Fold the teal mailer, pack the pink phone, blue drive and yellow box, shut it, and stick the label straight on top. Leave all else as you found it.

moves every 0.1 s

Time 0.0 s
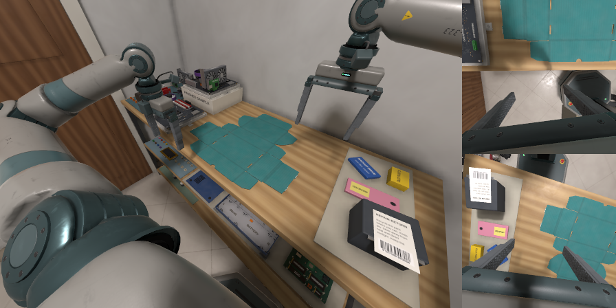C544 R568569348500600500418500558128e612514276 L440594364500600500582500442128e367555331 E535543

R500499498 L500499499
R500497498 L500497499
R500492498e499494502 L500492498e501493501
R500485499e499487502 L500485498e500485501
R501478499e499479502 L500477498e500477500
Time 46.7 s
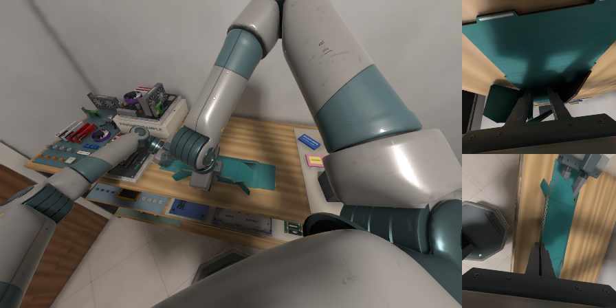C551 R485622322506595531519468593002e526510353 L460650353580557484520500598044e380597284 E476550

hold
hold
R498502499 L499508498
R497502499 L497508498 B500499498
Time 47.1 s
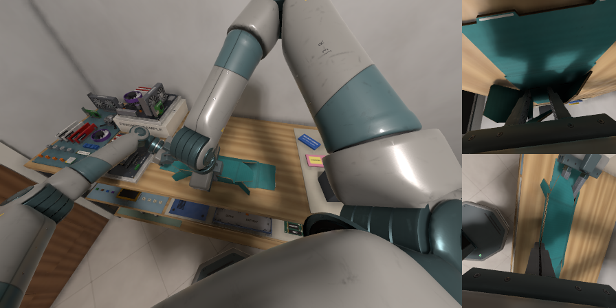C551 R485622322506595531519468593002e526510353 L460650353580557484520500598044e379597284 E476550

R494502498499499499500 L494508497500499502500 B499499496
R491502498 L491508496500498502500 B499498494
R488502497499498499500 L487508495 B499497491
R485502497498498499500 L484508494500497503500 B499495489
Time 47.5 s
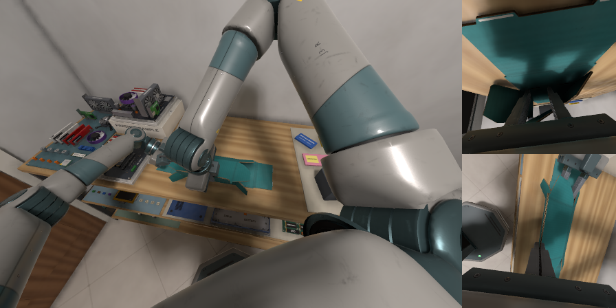C551 R482622321505595532517468593002e523510353 L456650352581557485519500598045e377597282 E476550

R483502497498497499500 L481508493500497503500 B498495487
R481502496499497499500 L479508492500496503500e484498486 B498494485
R479502495499496499500 L476508491500496502500e483498484 B498494483
R477502495499496499500 L474508490500495502500 B498493482
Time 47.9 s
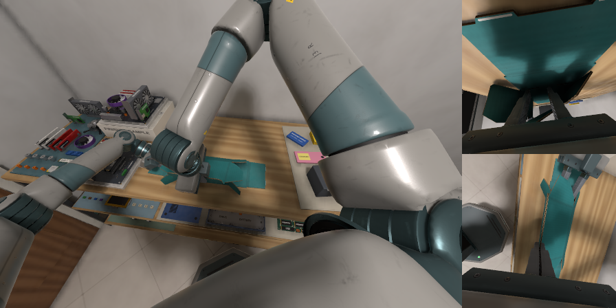C550 R474622320504595532513468594002e518511352 L447650349581557489514500599045e371596276 E476550

R475502494499496499500e480503494 L472508489500495502500 B497493480
R474502493499495499500e477503492 L470508488500495503500 B497492479
R473502493499495499500e477504492 L469508486500495503500 B497492478
R472502492499495499500e478504492 L468508486500494502500 B497491477
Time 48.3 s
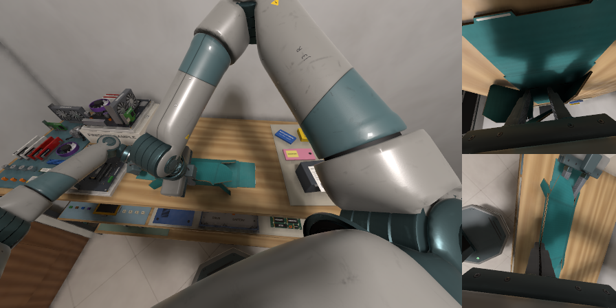C550 R464622317502595532507468595002e510511349 L435650345582557494508500600045e363595267 E476550

R471502491499495499500 L468508485500494502500 B497491477
R471502491499495499500 L468508484500494502500 B497491477
R471502490499495499500 L468508484500494502500 B496491476
R471502489499495499500 L468508483500494502500 B496491476
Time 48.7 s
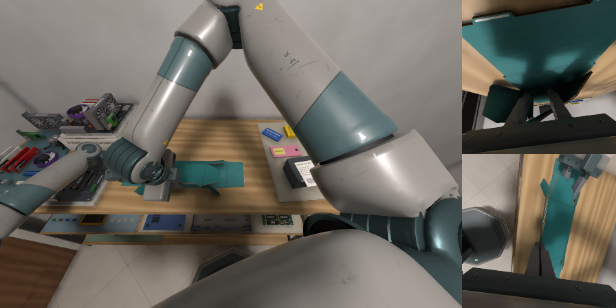C550 R453622314499595532500468595002e502512345 L422650339582557500501500600045e356594257 E476550

R472502489499495499500 L469508483500494503500 B497492477
R473502488499495499500 L471508482500494503500 B497492478
R474502489499495499500 L472508482500494502500 B497492479
R475502489499496499500e480505488 L473508483500494502500e488495476 B497492480
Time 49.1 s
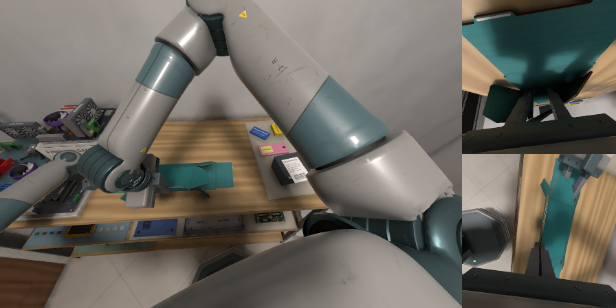C550 R443622310497595531493468595002e495514341 L411650333582557506494500600044e351593246 E476550

R477502489499496499500 L475508483499495502500 B498493481
R479501490500496499500 L478508484499495502500 B498494483
R481502491500497499500 L480508486500496502500 B498494485
R482502491499497499500 L482508487500496502500 B498495486
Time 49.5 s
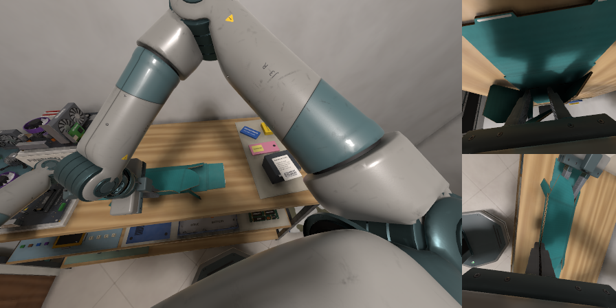C550 R436623306496595532489468594002e489515337 L402650327582557510488500599045e347591238 E476550

R485501492499497499500 L485508488 B498496488
R487501494 L487508490499497503500 B499497490
R490501495500498499500 L490508491 B499497493
R492501496 L493508494 B499498495
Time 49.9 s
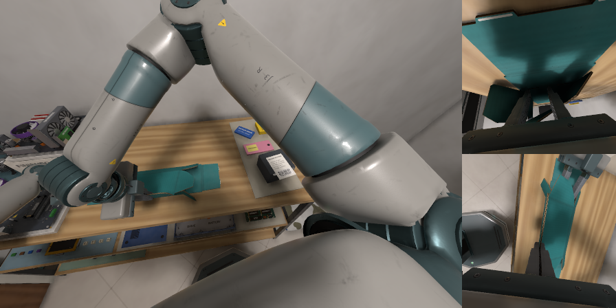C550 R431623304495595531486468594002e486516335 L397650324581557512485500599044e345590234 E476550

L496508496
L498508497
hold
R498502499
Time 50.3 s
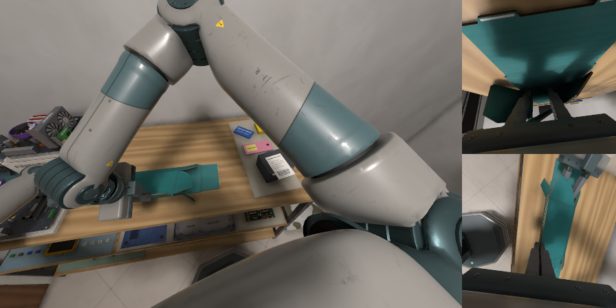C550 R431623303495595532486468594002e486516334 L396650324581557513485500599044e345590233 E476550

hold
hold
hold
R498483511497500499500 L500500500500500500500
R496467522494500499500
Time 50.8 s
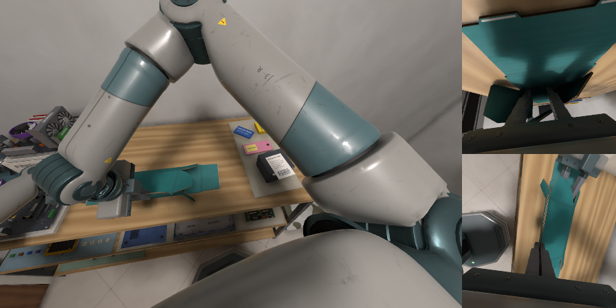C550 R430619305496595530486470594002e487516335 L396650324582556513485500599044e346590233 E476550

R495456534491500499500 L501500500
R496456539491500499500
R495459544490500499500
R494463547490500498500
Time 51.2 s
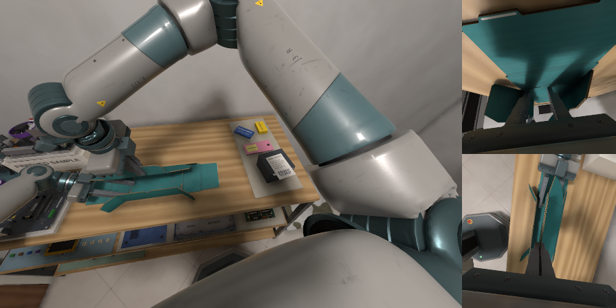C551 R428604319497598518485482597002e501511343 L397650324582556513485500599044e346590233 E476550

R493469549487500497500
R493474551485501497500
R493480554483501497500
R493485556483501498500
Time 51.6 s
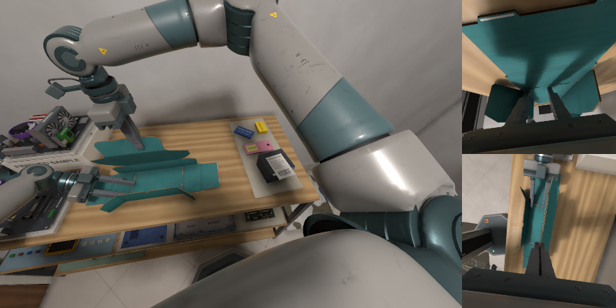C551 R426594337501600498484502599002e509517349 L397650324582557513485500599044e346590232 E476550

R493491555483501498500
R493495553484501498540
R495499538489500498540
R498501519495500499537
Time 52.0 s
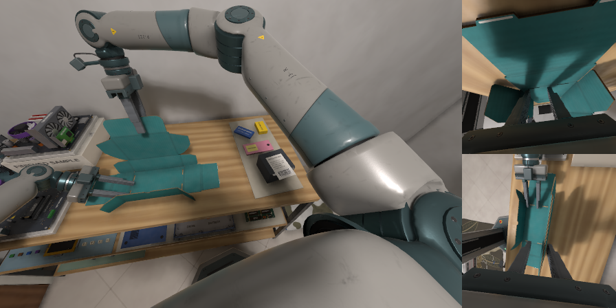C551 R423592353504598479485521597050e505527350 L397650323582556513485500599044e346590232 E476550

R500500505
R503499501
R519499503
R540500506 L501499500
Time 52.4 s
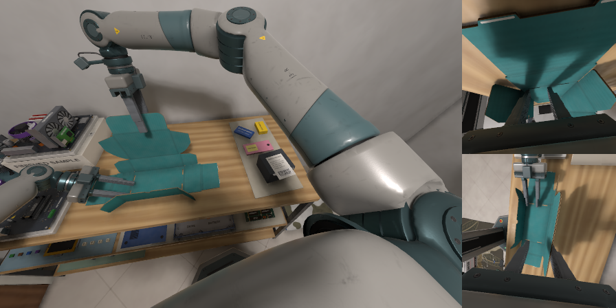C551 R427592355504598480485521597050e506527351 L397650323582556513485500599044e346590232 E476550

R557500509e555495522 L492488499499494500500
R563499509e560494520 L480473497498486499504
R563499509e559496516 L468463495498480498500
R561500508e557499513 L462463495498479498508
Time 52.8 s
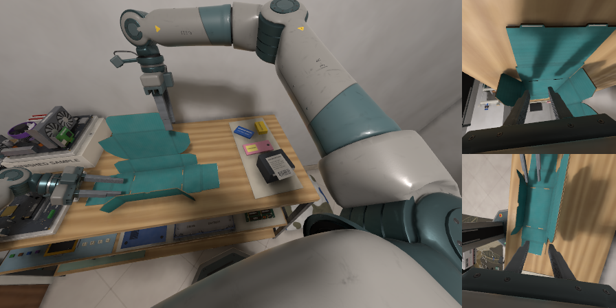C551 R448592358503598480485520597050e528524359 L388641322579556525468502595056e343585224 E476550

R558505512500501503500 L458465497498480497500
R556510516501501508465 L456467500498482497500
R549515519501501511500 L459471513498487497500
R541517520502501512460 L466476530498493497500
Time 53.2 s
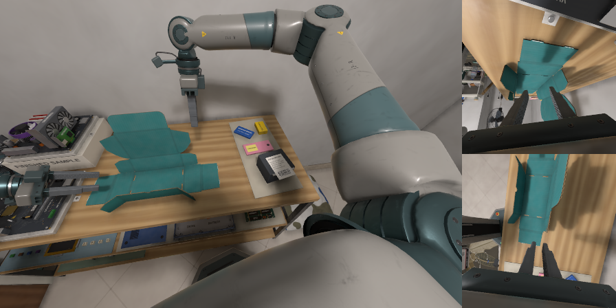C551 R467596365493598481484517597007e553528363 L372630325574554540450506586055e340579214 E476550

R532520520502501511483 L477486547498498497500
R527522521502501511500 L487495556
R523525521502501512500 L506507552500501499500e515511561
R521527519502501512500 L526517542500503500500e516512550
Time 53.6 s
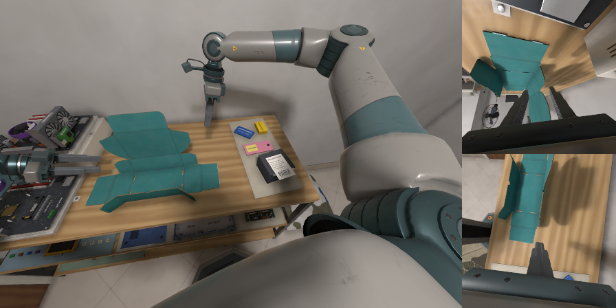C551 R476605372478596484483512598000e572536362 L369629343576552539450509586055e343581233 E476550

R512530515502501512500e531526496 L540525526500509501500e518514545
R500534511502502513500e520528498 L545527515500515501500
R488535505503502513500e512527499 L546528507501520501500
R479534500503501513500 L546528505500521501500
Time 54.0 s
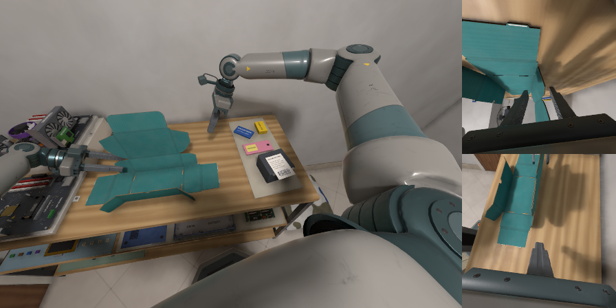C551 R475617376463592487484507598000e582545361 L385639349582553523467509594055e350586249 E476550

R474530496503501512500 L547528503500519500500
R471527493502501512500 L547527502500515500500
R470526492502501511500 L535521500500510500500
R470526491502501511500 L519510499500505501460
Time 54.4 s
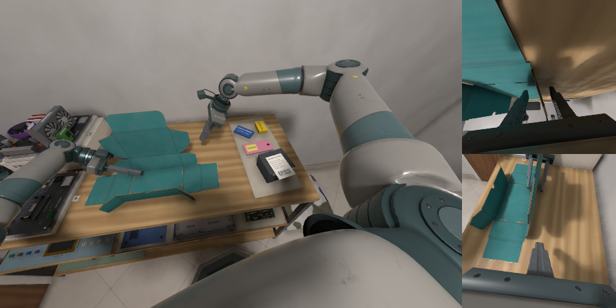C551 R465628374450586490484502599000e581554361 L399648350585552509485509598055e358592262 E476550

R470527492502501508500 L505502498500501501460
R471528492501501505500 L501499497500500500460
R472529493 L500499496500500500483
R473531494
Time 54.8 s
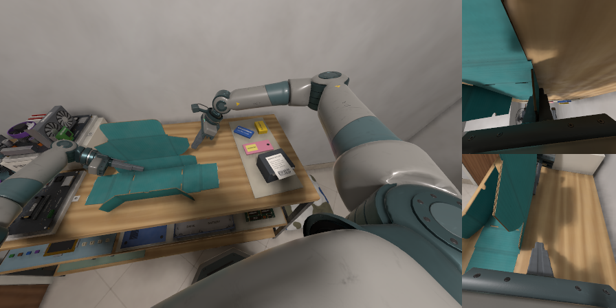C551 R454638371445583491485500599000e574562363 L400648349584553508485509598003e359592262 E476550

R474532494e469517503
R476532495
R484523496 L501503498
R492512498 L501507498
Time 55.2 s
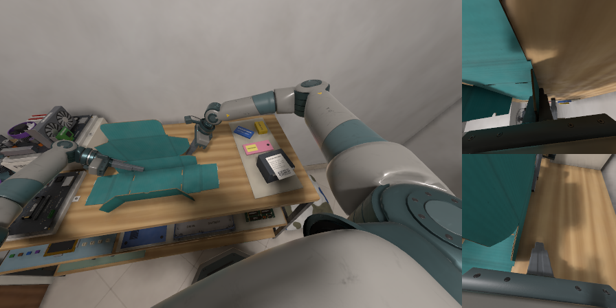C551 R446649370445583491485500599000e565569363 L400648349584553508485509599002e359592262 E476550

L501508498
hold
hold
hold
R500499500
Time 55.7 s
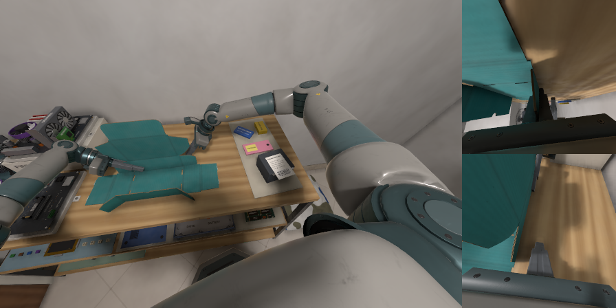C551 R446650370445583491485500599000e563570364 L399648350584553508485509599002e359592263 E476550

hold
R501498501
hold
hold
hold
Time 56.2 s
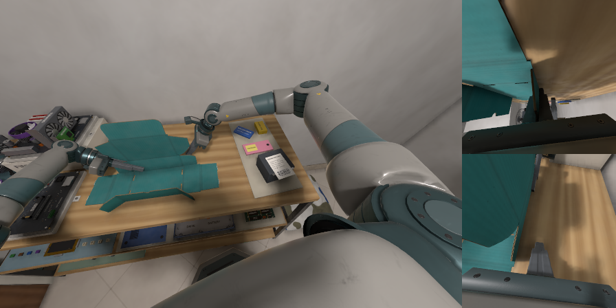C551 R446649371445583491485500599000e564569364 L399648350584553508485509599002e359592263 E476550

R509500492501500496500
R518501484501500492500
R522501474502500489500
R519501468503499488500
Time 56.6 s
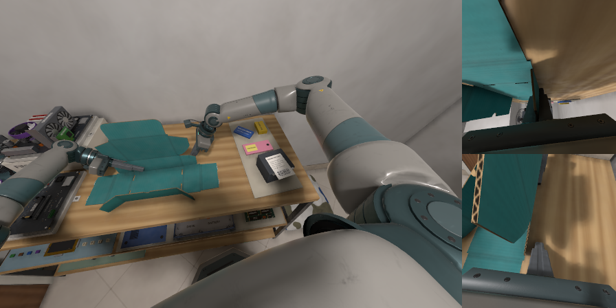C551 R452650365453588493485500599000e565566364 L399648350584553508485509599002e359592263 E476550

R512500465506495490500
R505500465509492493500
R500499473513488496500 L501508498
R497499481515486498500e485491502
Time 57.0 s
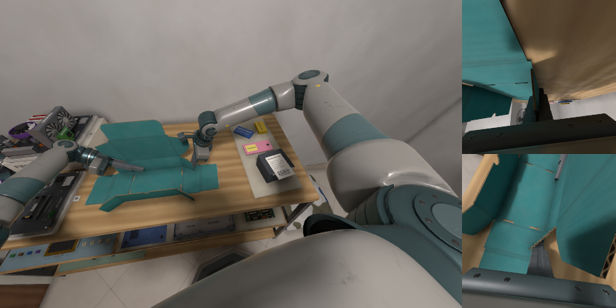C551 R454650354461592501474488596000e561562365 L399649350584553507486509599002e359592263 E476550

R495499488516484499500
R494499490515484498500 L501508499500498499500
R494500490515484496500
R492500490515484494500
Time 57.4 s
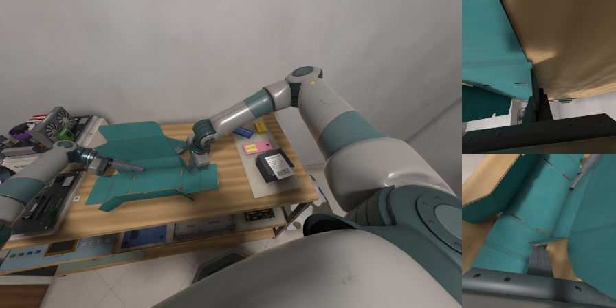C551 R452649350461591511456471585000e555560366 L399648349585552508486508599002e359593263 E476550

R491502491515484491500
R491502493515485489500
R493501494514484488500
R494501494513484488500
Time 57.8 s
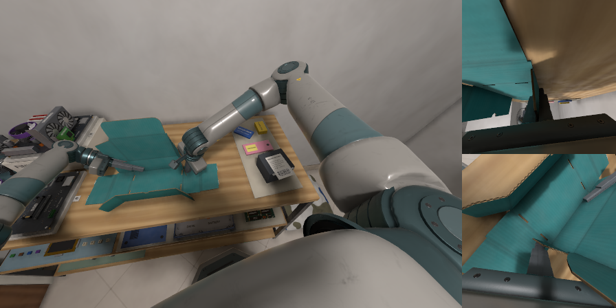C551 R450650348468592521437462568000e545557366 L400649350585553507486508599002e359593264 E476550

R494500494512484488500e460481496
R492499494511484487500
R490498494510483487500
R486499495509483487500
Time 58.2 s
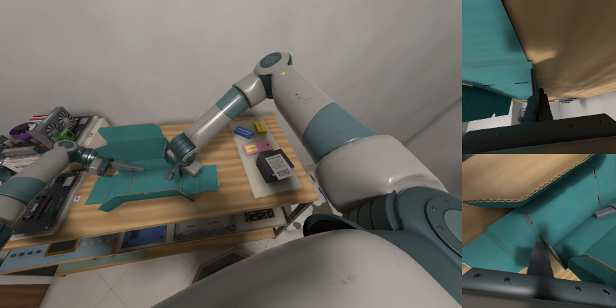C551 R447650346476593528420465548000e531551364 L400649350585553507487508599002e360593264 E476550

R479500498503484486500
R471501501497485486500
R468501506492486485500
R470500510491487487500
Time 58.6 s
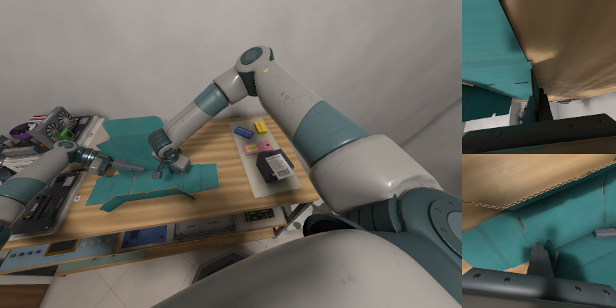C551 R438651347488597522407481533000e517547360 L399649350584553508485509598002e359593264 E476550

R479499509493491491500
R490499505496495496500
hold
hold
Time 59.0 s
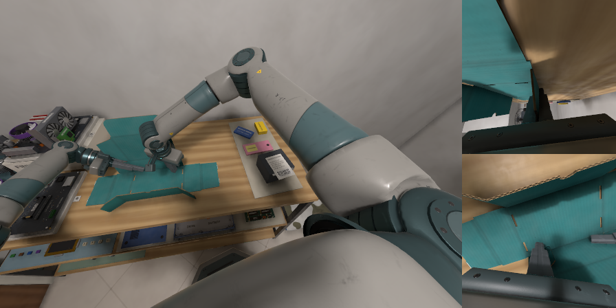C551 R434651349493598517405488527000e512547358 L400649350584553509484509598002e359593263 E476550

hold
R506499496502504504500
R513499492504507507500
R519499491506510509500
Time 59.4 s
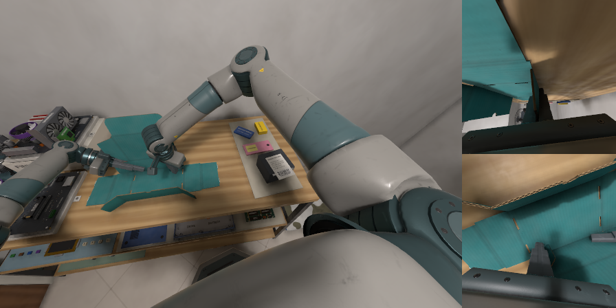C551 R437651347489597521407482531000e514546358 L400649350584553509484509598002e359592263 E476550

R522499494506511510500
R524499497506510511500
R528499498505509510500e526503508
R537498493503503504500
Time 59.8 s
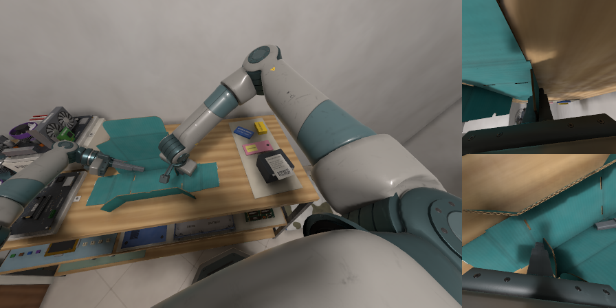C551 R446650345479593530414468540000e523547361 L399649350584553509484509598002e359593263 E476550

R545497486502496497500
R549497480501492492500
R549499475500490491500
R546500472500490490500e508491501
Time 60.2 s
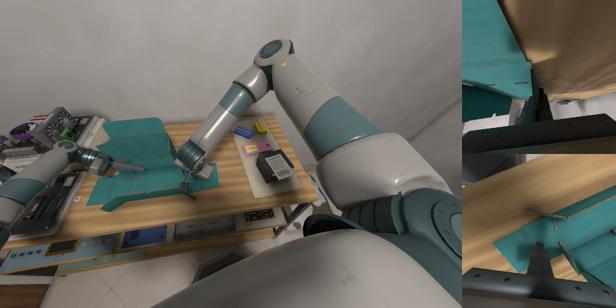C551 R463650338484594530409474531000e531544363 L399649350584553509484509598002e359593263 E476550

R543501467500490490500e499493499
R532501459500490490500e483496496
R519500452500491491500e468500493
R510500448500494494500e458507489
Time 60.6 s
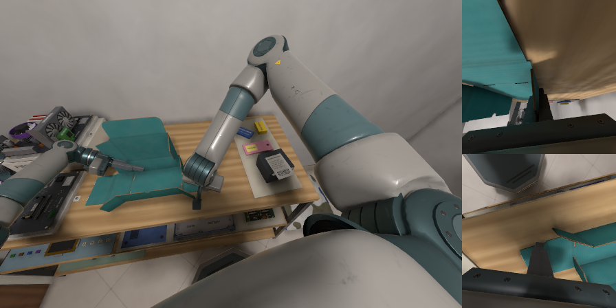C551 R473649323490595528403484520000e526542362 L399649350584553509484509598002e359592263 E476550

R504500446e454511487
R493501449
R480501454
R465501467
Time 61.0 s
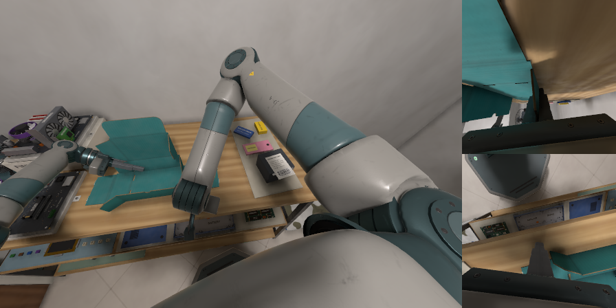C551 R470649305492595529403486519000e508546356 L399649350584554509484508598002e359592263 E476550

R456501482
R455501504
R460501520e496494497
R475500521
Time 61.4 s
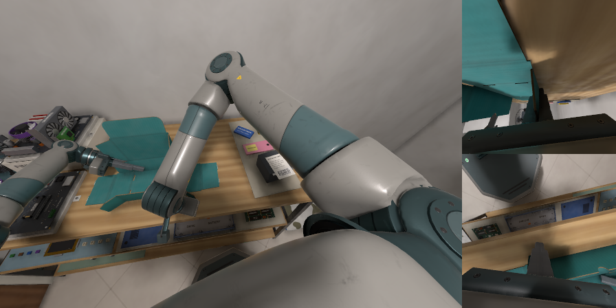C550 R454650307492596528403487519000e499547351 L400648350584554509484508598002e359592263 E476550

R490500514
R508500512
R519500517
R522499526
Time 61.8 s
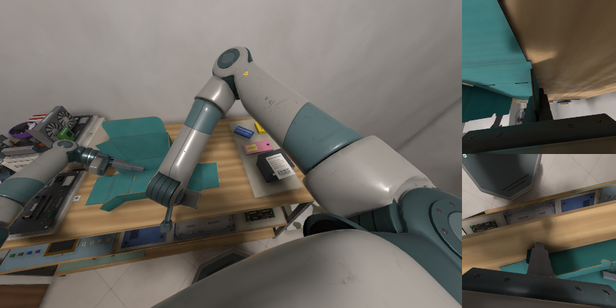C550 R457650312492596528403486519000e503545354 L400648350584554509485508598002e359592263 E476550

R517500531499500501500
R507500535498500505500
R498500535495500510500e552499519
R487500533492499512500e550501516
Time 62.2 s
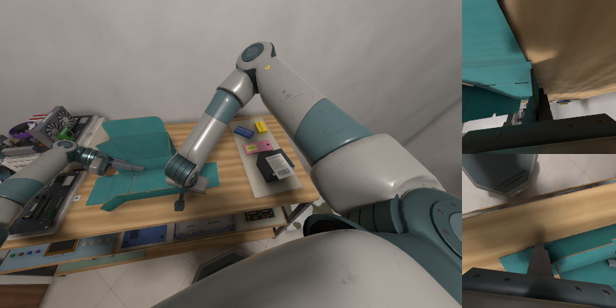C551 R459650324484596524404480519000e519544360 L400649350584554509484508598002e359592263 E476550

R479500529489498511500
R473501521487497507500
R470501515485497503500
R467501505485497496500
